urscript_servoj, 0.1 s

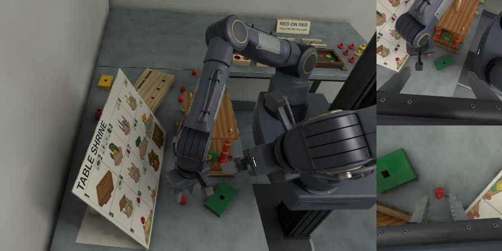R joints -30 75 27 67 -47 65 -50, 442 187 847, 0 0 -100, 86 50 0, 38. L joints -15 -12 -29 107 6 77 -88, 333 275 1125, 17 -50 -85, -95 -31 0, 110. Torso joints 516. Base. Camera 532 621 1587, -11 -69 -72, -99 6 10
servoj([-0.5152, 1.3129, 0.4718, 1.1639, -0.8170, 1.1344, -0.8759]) # right
rq_move(168) # right
servoj([-0.2694, -0.2113, -0.5080, 1.8666, 0.1096, 1.3378, -1.5390]) # left
rq_move(0) # left
set_torso([0.516])
set_base([0.000, 0.000, 0.0000])

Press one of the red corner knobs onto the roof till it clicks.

servoj([-0.5115, 1.3420, 0.4579, 1.1623, -0.8274, 1.1035, -0.8725]) # right
set_base([0.000, 0.000, 0.0002])
